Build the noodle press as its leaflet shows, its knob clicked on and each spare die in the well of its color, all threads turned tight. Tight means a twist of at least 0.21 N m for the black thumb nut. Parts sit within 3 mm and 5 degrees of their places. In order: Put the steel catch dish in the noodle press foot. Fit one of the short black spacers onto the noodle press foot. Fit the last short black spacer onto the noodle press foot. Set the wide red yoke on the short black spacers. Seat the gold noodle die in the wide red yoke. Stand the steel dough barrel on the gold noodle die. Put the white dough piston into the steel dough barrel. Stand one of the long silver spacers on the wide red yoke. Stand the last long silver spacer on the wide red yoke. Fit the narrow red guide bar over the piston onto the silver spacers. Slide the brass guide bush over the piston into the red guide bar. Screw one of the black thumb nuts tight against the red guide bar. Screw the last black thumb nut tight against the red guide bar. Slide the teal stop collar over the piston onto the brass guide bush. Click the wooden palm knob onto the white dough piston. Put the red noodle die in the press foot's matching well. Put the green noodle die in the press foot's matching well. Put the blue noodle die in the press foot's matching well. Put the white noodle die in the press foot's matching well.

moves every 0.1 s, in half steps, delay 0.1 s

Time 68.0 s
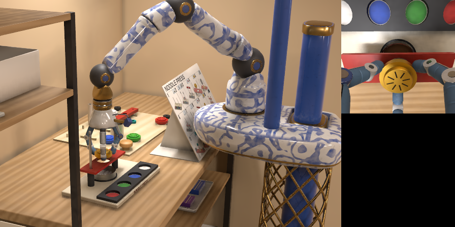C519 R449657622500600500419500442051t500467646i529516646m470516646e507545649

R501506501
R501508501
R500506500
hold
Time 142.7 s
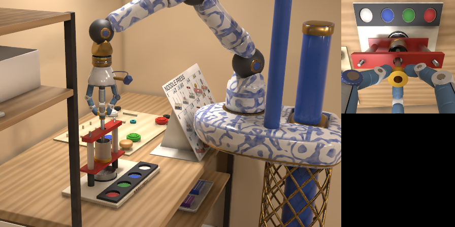C519 R449623622499600500419499441023t500481646i516510646m482510646e518531655

R500508500
R500510500
R500510500e500504492
R501510499
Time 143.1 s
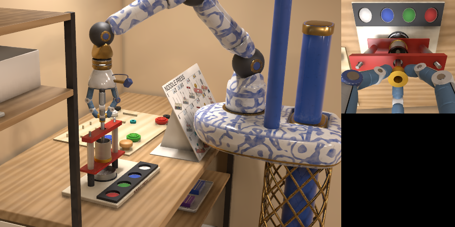C519 R449625622499600500419499441023t500481646i516510646m482510646e518532654

R501510499
R500510500
R500508500t499509496i488493494m515493493
R501508501
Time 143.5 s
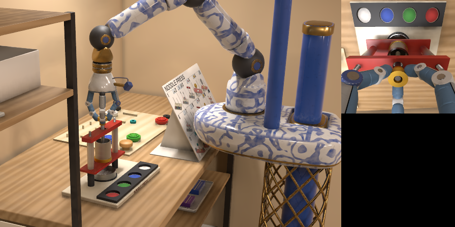C519 R449628622499600500419499442023t500481646i516510646m482510646e517533653

R501510501
R500510500
R500510500
R500510500
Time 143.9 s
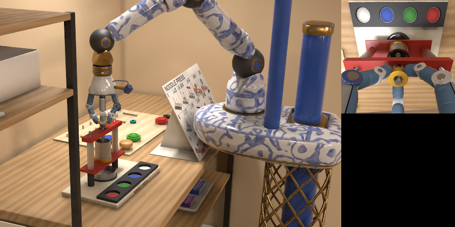C519 R449630622499600500419499441023t500481646i517509646m482510646e517533653

R500508500
R500508500
R501510501
hold
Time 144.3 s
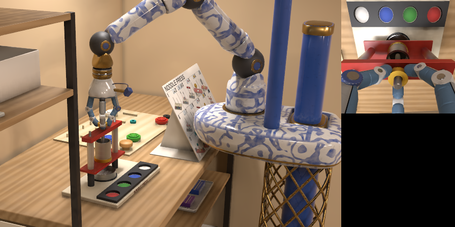C519 R449632622499600500419499441023t500481646i517509646m482510646e516534652

R500500500
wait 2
Rt500505498i493497497m508496497
Rt500499500i499500500m501500500
Ri501500500m499500500
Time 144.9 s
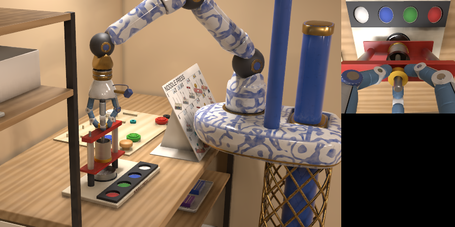C519 R450633622499600500419499441024t500481646i517510646m482510647e516534652

Rt500498500i501501500m499501500
Rt500498500i502501500m499501500
Rt500497500i503502500m498501500
Rt500492500i508505500m494503499
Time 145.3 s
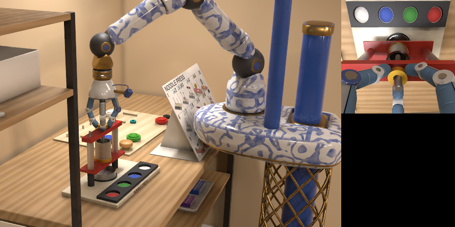C519 R450633622499600500419499441028t500478646i518510646m480511647e516534652

Rt500493500i508505500m495503499
Ri505503500
hold
R500490500i501501501m499501501
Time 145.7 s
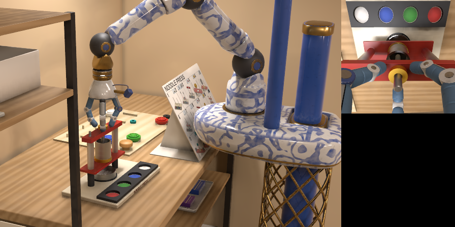C519 R450633622499600500419499441042t500471646i525514646m475514646e516534652

R500476500m501500500
R501454504t500504499i495497499m505497499
R499432510t500500501i499500500m501500500
R499426527500498500500m499500501
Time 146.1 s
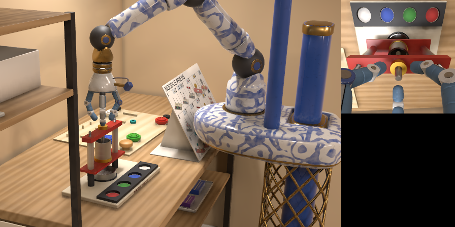C519 R450625622499600500419499441039t500472646i524514646m477513646e518532653

R498436551500496500500t500498501m497501501
R498456574501494499500t500498500i502501500m497501500
R499478593501492499500
R499498602501492499500m499501500
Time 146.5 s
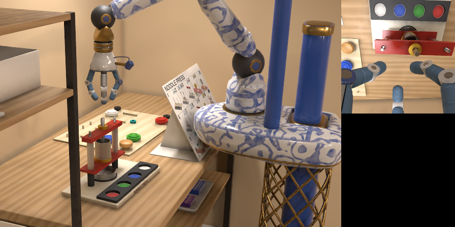C519 R449613635499600500421499438043t500470647i525515647m475514647e522526660

R499512605500492500500
R500520603500492500500
R502526602501494499500
R503530600501494499500
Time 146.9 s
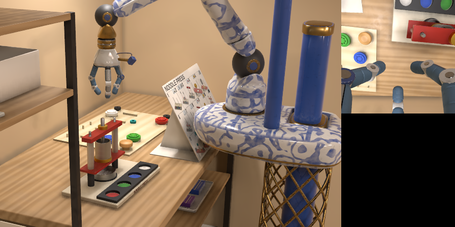C519 R449616658499600500425499434044t500470647i526515646m474515647e524523669

R506532600501492499500
R509534600500492500500
R511536597500494500500
R517536597501494499500
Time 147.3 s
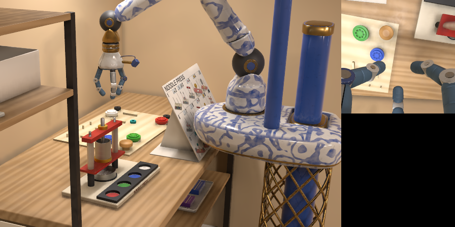C519 R451624680500600500429499430044t500470647i526515646m474515647e523523678

R523536597501492499500
R530536593500492500500e499502530
R534538591501492501500
R538536587501494501500
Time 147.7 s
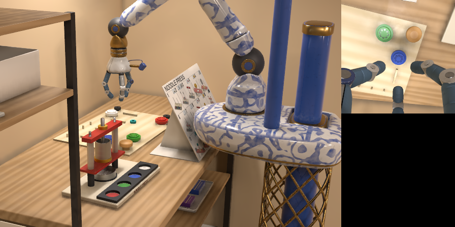C519 R456632702500600500433500426044t500470647i526515646m474515647e522524686

R545536588500494500500
R548536586500492500500
R549536584501492499500
R551536586501492499500
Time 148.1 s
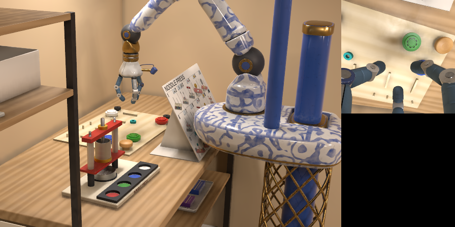C519 R467641721500600500438500422044t500470647i526515646m474515647e523525695

R551534586500494500500
R552534584500494500500
R554536583501492499500
R552534584503492500500
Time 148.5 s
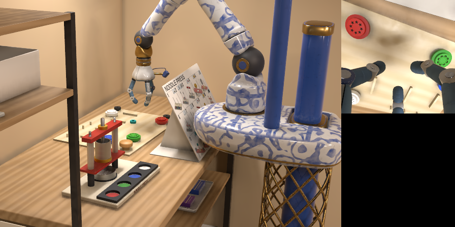C519 R478649740500600499442500419044t500470647i526515646m474515647e524528706

R552536584501494501500
R554536583500494500500
R552536584501492499500
R551536580501492499500
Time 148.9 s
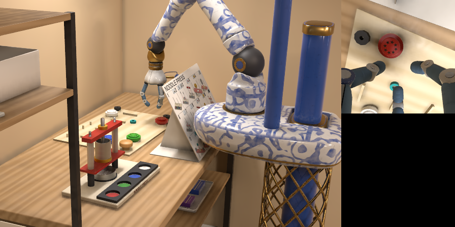C519 R490657759501600500447500415044t500470647i526515646m474515647e527533718

R548538574500494500500
R539536560501496501500e508530541
R526528539501496501500
R513518521
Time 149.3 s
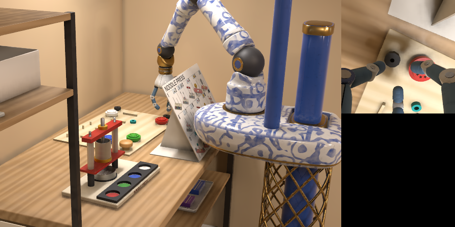C519 R500665774501600500451500413044t500470647i526515646m474515647e530541731

hold
hold
hold
hold
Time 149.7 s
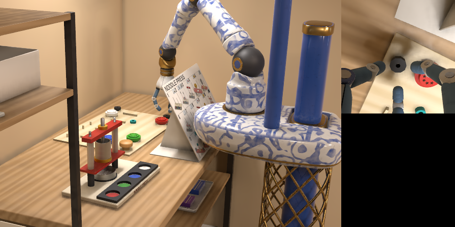C519 R501666775500600500451500413044t500470647i526515646m474515647e530542732

R500516500
R501532499501500499500
R500536500
R500534500t500503500i498499500m503499500
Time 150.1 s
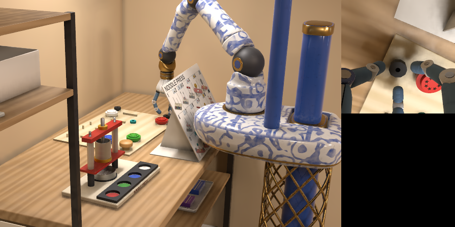C519 R501672775501600500451501413044t500470647i526515646m474515647e528545734

R500522500t500509500i493496500m508496500
R501510499t500512500i490494500m511494500
Rt500512500i490494500m511494500
R500500500t500506500i492495500
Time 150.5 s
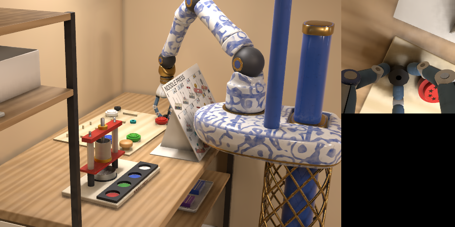C519 R501675775501600501451501413027t500479647i519511647m481511648e527547735

Rt500504497i494497496m506496496
Rt500509494i488493492m512492492
R500498500t500513493i484491490m516490490
R499482499t500512494
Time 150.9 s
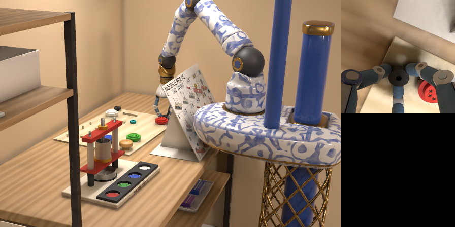C519 R501675775501600501451501413025t500480646i518510646m482510647e527547735

R499464496501498501500i486492493
R490444485500492500500
R480430469500486500500
R470430448500480500500
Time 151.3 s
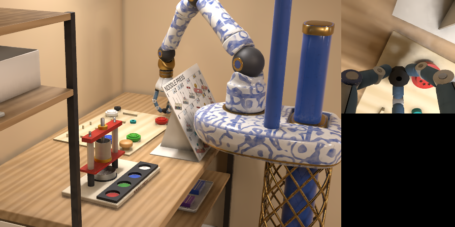C519 R499666772501600501455501411025t500480646i518510646m482510646e529542732

R462438433499474499500
R455448423499470499500
R451456419499468499500
R452462414499466499500
